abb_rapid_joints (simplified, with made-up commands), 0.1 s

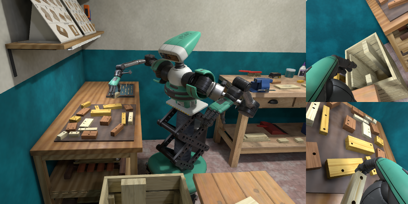R joints 86 112 -75 126 108 -51 -23, 398 -379 95, 0 0 -100, 84 54 0, 78, tips 15 2 125, 24 94 125, 6 94 125, -10 43 56, -22 41 51. L joints 138 128 -87 120 103 -93 -21, 294 494 201, 2 -1 -100, -95 31 -2, 96, tips 15 12 123, 21 -106 124, 4 -106 125, -13 -107 122, -28 -104 102. Torso joints 171. Base. Camera 1024 1011 649, -54 -75 -38, -82 57 3
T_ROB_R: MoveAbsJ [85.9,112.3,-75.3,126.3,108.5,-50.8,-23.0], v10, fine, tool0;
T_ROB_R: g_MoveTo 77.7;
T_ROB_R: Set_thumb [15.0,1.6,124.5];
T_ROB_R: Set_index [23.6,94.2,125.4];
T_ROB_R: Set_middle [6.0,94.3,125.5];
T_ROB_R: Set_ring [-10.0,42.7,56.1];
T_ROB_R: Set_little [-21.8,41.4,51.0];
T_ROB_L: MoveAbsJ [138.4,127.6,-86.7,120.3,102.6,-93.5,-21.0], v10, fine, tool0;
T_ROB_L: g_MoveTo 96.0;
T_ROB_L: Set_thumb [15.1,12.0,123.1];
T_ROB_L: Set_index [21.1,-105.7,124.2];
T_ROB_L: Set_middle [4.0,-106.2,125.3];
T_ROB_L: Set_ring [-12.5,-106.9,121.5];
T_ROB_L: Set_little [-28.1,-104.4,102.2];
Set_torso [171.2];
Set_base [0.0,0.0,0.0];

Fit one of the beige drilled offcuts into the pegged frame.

T_ROB_R: MoveAbsJ [86.2,120.8,-77.5,123.4,111.9,-50.4,-26.9], v400, fine, tool0;
T_ROB_R: g_MoveTo 62.8;
T_ROB_R: Set_thumb [15.3,20.6,124.9];
T_ROB_R: Set_index [22.7,83.4,126.3];
T_ROB_R: Set_middle [6.0,85.1,125.3];
T_ROB_R: Set_ring [-10.3,42.1,56.4];
T_ROB_R: Set_little [-21.4,41.4,50.9];
T_ROB_L: MoveAbsJ [138.4,127.6,-86.8,120.3,102.5,-93.4,-21.0], v10, fine, tool0;
Set_base [-0.1,-0.1,0.0];
